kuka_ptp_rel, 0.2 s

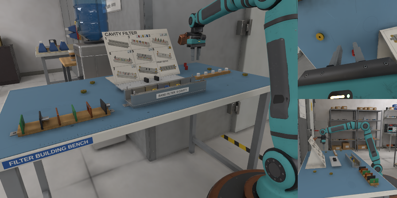R joints -7 13 90 0 77 -13, 783 84 82, 0 0 -100, -34 94 0, 31. Camera -412 554 295, 93 -13 -36, -15 -99 -4

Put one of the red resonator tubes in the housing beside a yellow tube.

PTP_REL {A1 -1.13, A2 3.26, A3 -3.89, A4 -0.01, A5 0.60, A6 1.14}
